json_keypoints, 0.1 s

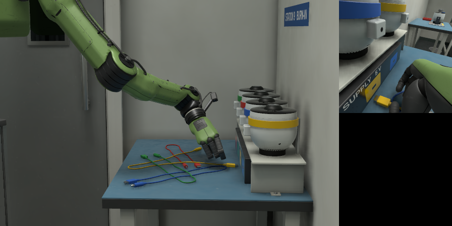R 311 -617 26, 24 -39 -89, -85 -53 0, 12, tips 17 28 106, 18 66 108, 6 43 74, -10 40 66. Base. Camera -1112 -1222 406, 87 48 -16, 48 -88 -1
{"arm": {"points": [282.2, -570.8, 132.3, 324.4, -609.1, 25.5, 297.5, -625.7, 25.5], "thumb": [17.1, 28.3, 106.1], "index": [17.7, 66.2, 108.0], "middle": [5.8, 43.5, 74.0], "ring": [-10.0, 40.4, 66.4]}, "base": [0.0, 0.0, 0.000]}

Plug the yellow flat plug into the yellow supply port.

{"arm": {"points": [294.9, -589.7, 117.1, 332.4, -622.5, 6.9, 305.4, -638.2, 6.8], "thumb": [17.2, 28.8, 106.0], "index": [17.6, 65.9, 107.2], "middle": [6.6, 43.6, 74.3], "ring": [-10.2, 39.8, 65.8]}}
